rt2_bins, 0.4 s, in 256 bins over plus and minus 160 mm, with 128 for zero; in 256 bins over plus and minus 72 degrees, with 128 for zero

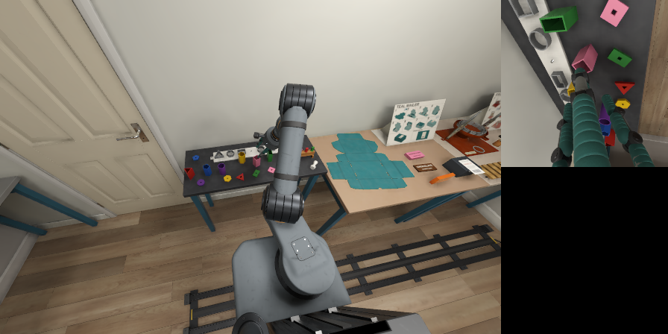R 666 -15 173, 38 25 -89, -76 -47 -45, 56. Base. Head -9 52. Camera 14 157 883, 61 -10 -79, -16 -99 0

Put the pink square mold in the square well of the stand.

0 146 136 101 128 127 120 144 128 128 128 128 128
